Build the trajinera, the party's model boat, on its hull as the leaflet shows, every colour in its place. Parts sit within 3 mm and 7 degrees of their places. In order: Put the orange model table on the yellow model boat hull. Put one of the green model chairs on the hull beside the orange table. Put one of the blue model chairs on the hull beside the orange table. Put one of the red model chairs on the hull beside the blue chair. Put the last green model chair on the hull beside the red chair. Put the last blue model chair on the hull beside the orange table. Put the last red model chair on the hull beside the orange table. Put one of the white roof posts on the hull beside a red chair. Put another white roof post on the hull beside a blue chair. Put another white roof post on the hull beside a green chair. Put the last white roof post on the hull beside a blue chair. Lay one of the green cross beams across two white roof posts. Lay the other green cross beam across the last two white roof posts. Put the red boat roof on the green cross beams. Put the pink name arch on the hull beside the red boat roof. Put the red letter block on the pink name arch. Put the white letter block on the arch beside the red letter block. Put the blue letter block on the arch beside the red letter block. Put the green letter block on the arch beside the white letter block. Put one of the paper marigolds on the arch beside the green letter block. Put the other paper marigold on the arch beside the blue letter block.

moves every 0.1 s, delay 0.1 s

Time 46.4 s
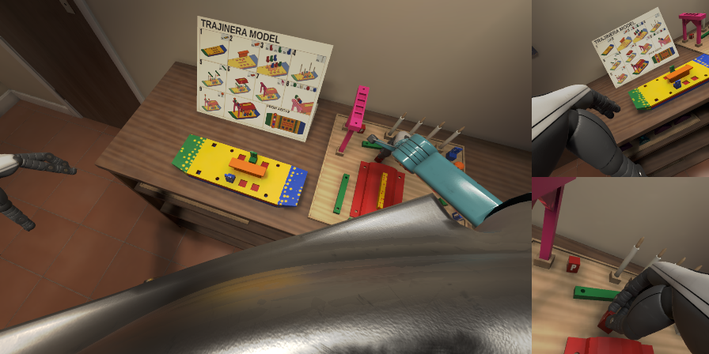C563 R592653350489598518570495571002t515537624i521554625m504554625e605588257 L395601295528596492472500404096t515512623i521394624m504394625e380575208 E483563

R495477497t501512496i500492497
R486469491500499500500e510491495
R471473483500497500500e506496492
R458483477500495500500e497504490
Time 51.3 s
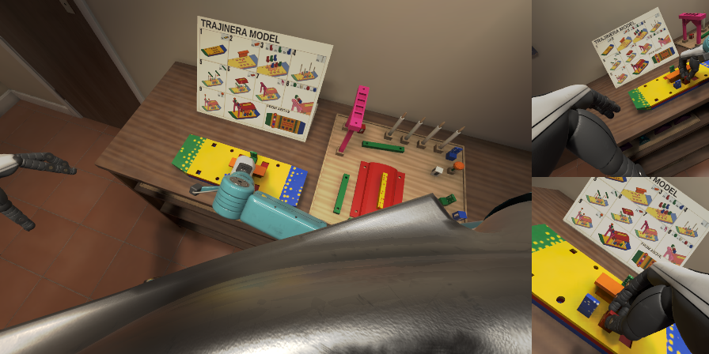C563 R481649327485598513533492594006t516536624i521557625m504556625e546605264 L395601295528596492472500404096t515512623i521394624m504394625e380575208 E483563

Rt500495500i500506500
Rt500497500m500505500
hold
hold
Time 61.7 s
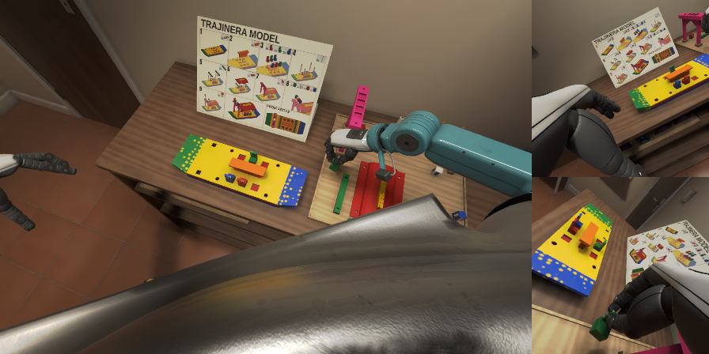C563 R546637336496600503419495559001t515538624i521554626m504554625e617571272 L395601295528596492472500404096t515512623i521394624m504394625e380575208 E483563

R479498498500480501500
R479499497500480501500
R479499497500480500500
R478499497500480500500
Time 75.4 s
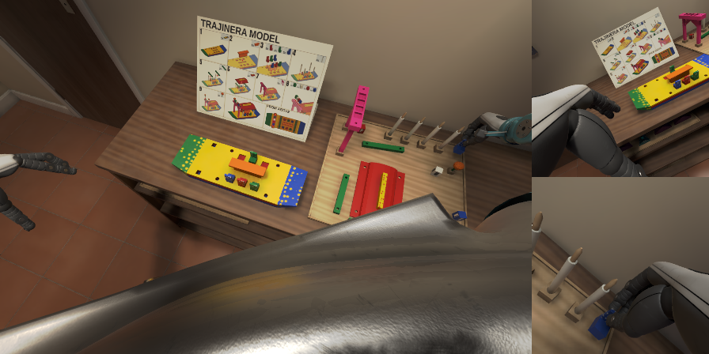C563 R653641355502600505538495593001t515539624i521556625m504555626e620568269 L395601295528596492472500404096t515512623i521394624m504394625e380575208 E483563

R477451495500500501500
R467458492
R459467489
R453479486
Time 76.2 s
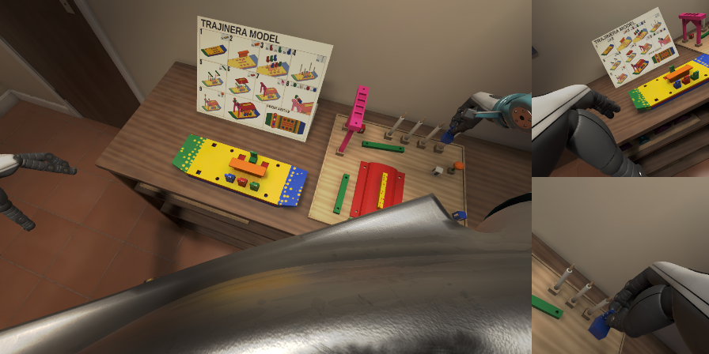C563 R620618347502600505538495592001t515539624i521556625m504555626e624563250 L395601295528596492472500404096t515512623i521394624m504394625e380575208 E483563

R445507489
R445507490
R445508491
R445507493500499500500e489517518
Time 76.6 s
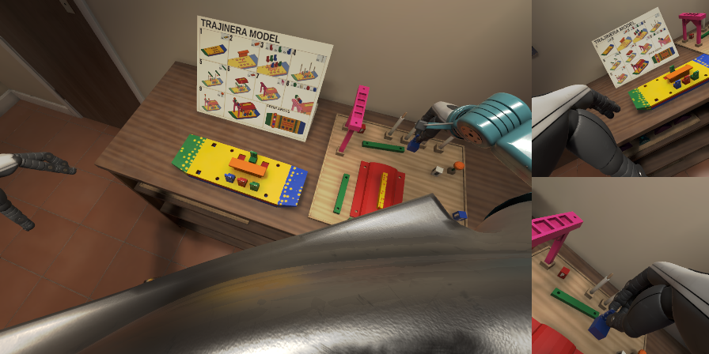C563 R597621342502600505538495592001t515539624i521556625m504555626e621569251 L395601295528596492472500404096t515512623i521394624m504394625e380575208 E483563

R445507495e485520521
R445507496
R445507497
R445508498
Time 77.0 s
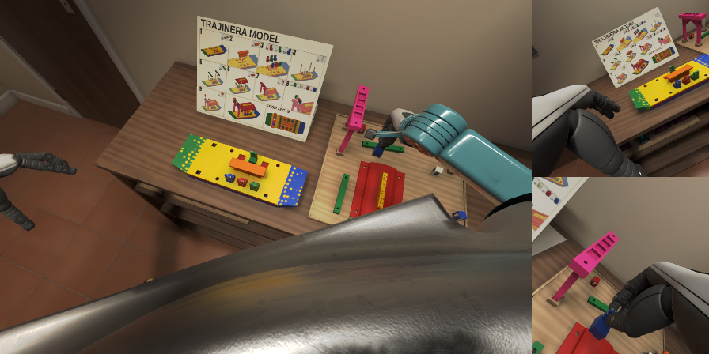C563 R574624340502600505537494593001t515539624i521556625m504555626e614578259 L395601295528596492472500404096t515512623i521394624m504394625e380575208 E483563

R444508499
R444507500499499501500
R444507502
R445507503e455521520
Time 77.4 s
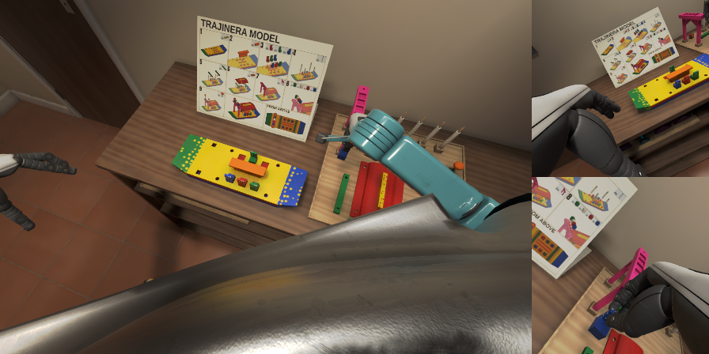C563 R551627341502600505537495593001t515539624i521556625m504555626e598592267 L395601295528596492472500404096t515512623i521394624m504394625e380575208 E483563

R445507503e454517519
R445507505e453513517
R445507506e452510516
R445507506500499500500
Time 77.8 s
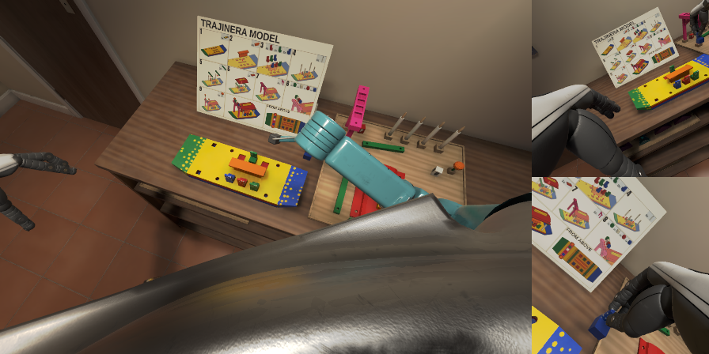C563 R527630343502600504537495593001t515539624i521556625m504555626e579600275 L395601295528596492472500404096t515512623i521394624m504394625e380575208 E483563

R445508507
R450513508
R458523507
R471529504
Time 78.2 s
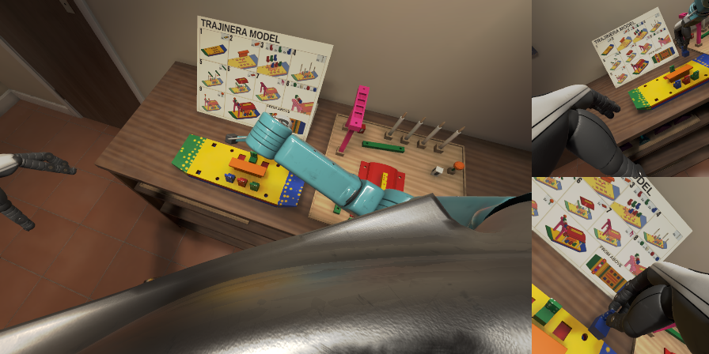C563 R506635346502600504536495593001t515539624i521556625m504555626e558601281 L395601295528596492472500404096t515512623i521394624m504394625e380575208 E483563

R485530502
R496523501
R500512500
hold
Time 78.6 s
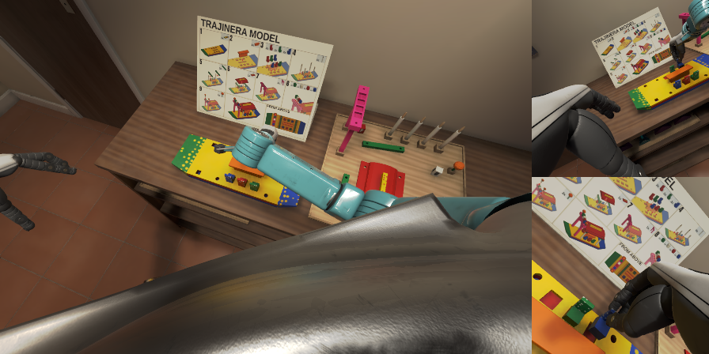C563 R500645347502600504536495593001t515539624i521556625m504555626e551601281 L395601295528596492472500404096t515512623i521394624m504394625e380575208 E483563

hold
hold
R500501499501497499500
R500501498501494499500t502512496m500494497e509499502
R500502498501494499500
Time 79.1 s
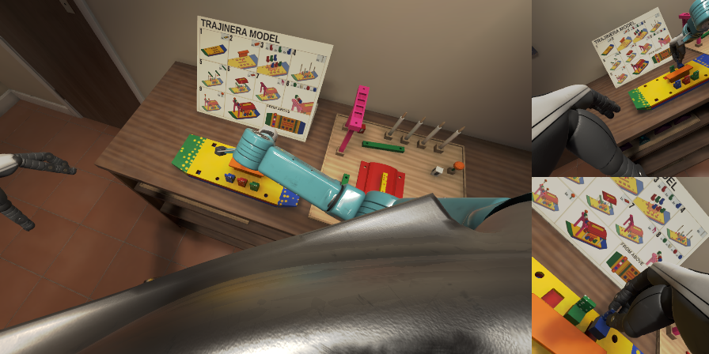C563 R499646347502600505533494594001t515539624i521556625m504555626e552602280 L395601295528596492472500404096t515512623i521394624m504394625e380575208 E483563

R500503499501496500500
R500504500
R500504500
R500504500
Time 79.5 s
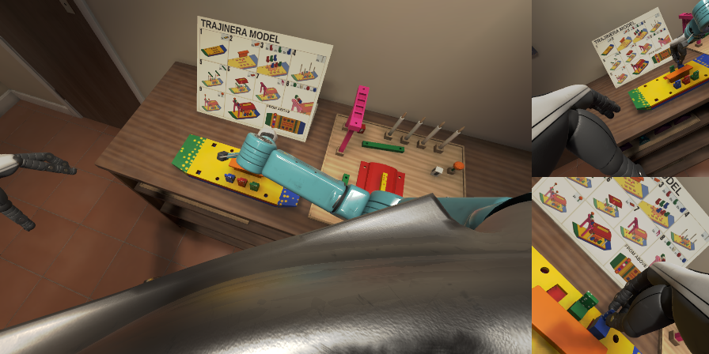C563 R500647346502600506529493596001t516539624i521556625m504554625e554602281 L395601295528596492472500404096t515512623i521394624m504394625e380575208 E483563

R499505500
R500505500
R500505500
hold
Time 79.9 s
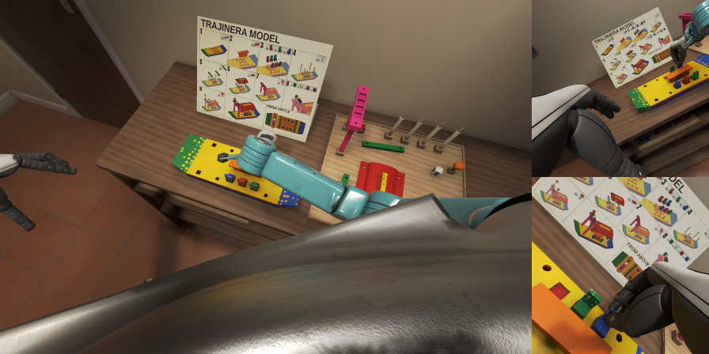C563 R499649346502600506529493596001t516539624i521556625m504554625e554602280 L395601295528596492472500404096t515512623i521394624m504394625e380575208 E483563

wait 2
Rt500506498i499496499m500497499
Rt500499500i500499500m500499500
Ri500501500m500501500
Rt500499500i500502500m500502500
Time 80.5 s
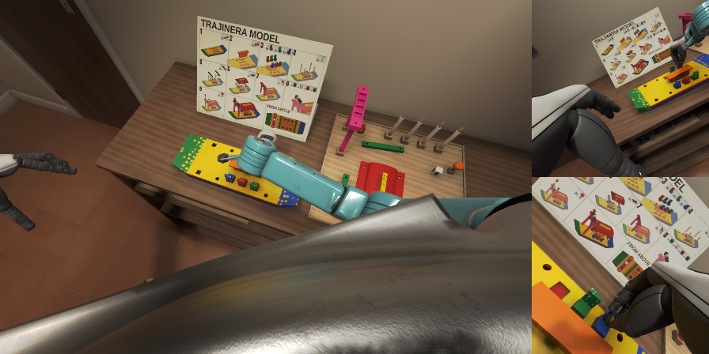C563 R499649346502600506529493596003t515538624i521556625m503555626e554602280 L395601295528596492472500404096t515512623i521394624m504394625e380575208 E483563

Rt500498500i500503500m500503500
Rt500497500i500503500m500503500
Rt500494500i500506500m500507500
Ri500504500
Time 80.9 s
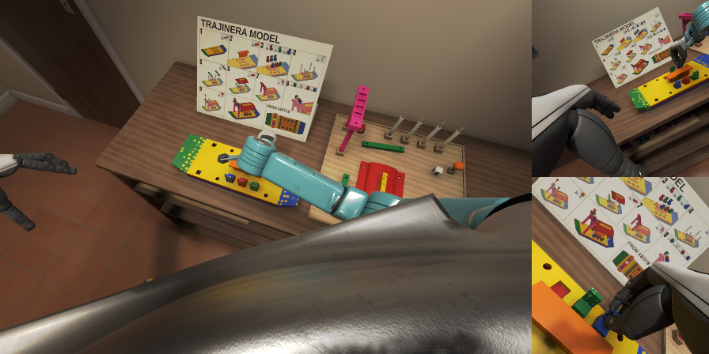C563 R499650346502600506529493596009t515535624i521560625m503558625e554602280 L395601295528596492472500404096t515512623i521394624m504394625e380575208 E483563

Ri500502500m501504500
hold
hold
R500499500
R500492500
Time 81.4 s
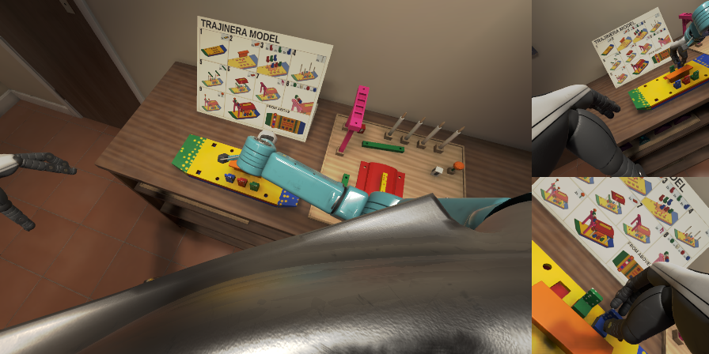C563 R499650346502600506529493596017t515531624i521563625m504563625e554602280 L395601295528596492472500404096t515512623i521394624m504394625e380575208 E483563

R500480500
R501465500500499499500
R502453501
R505447502500499500500e502495514
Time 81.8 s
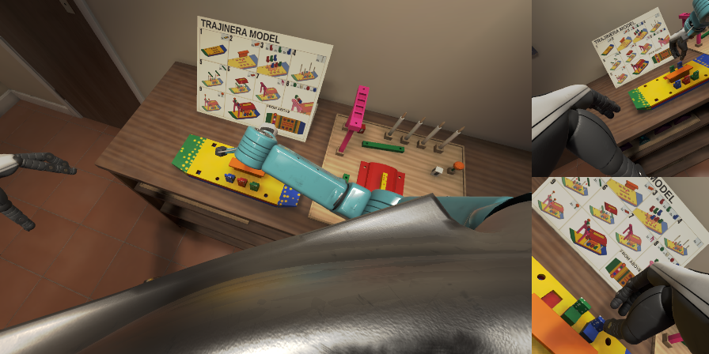C563 R500639346503600507528493596017t515531624i521563625m504563625e554601281 L395601295528596492472500404096t515512623i521394624m504394625e380575208 E483563

R507446503500498500500e503493517
R512446505500497500500e504491519
R516447507500497500500e506490520
R523451509499495500500
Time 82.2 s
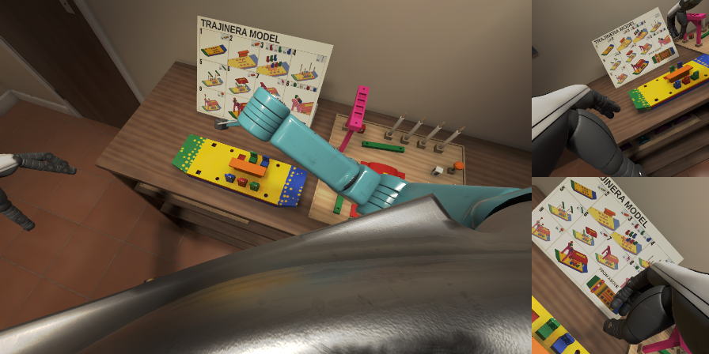C563 R504616348502600507525493597017t515531624i521563625m504563625e556599287 L395601295528596492472500404096t515512623i521394624m504394625e380575208 E483563

R530456512499493499500
R537464515500491499500
R544474518500489500500
R549484519499488500500
